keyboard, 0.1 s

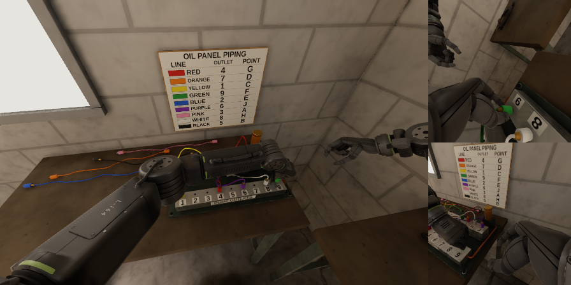R 398 393 353, -56 81 -17, -28 0 96, 17, tips 12 19 104, 13 60 105, 6 37 62, -8 34 55, -18 33 50. L 246 498 349, -5 96 29, -100 -4 -6, 4, tips 12 -27 105, 13 -51 106, 6 -38 52, -8 -36 47, -18 -35 43. Base. Head 0 42. Camera 570, 0 67 74, 100 0 0

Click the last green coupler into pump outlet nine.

L> x4
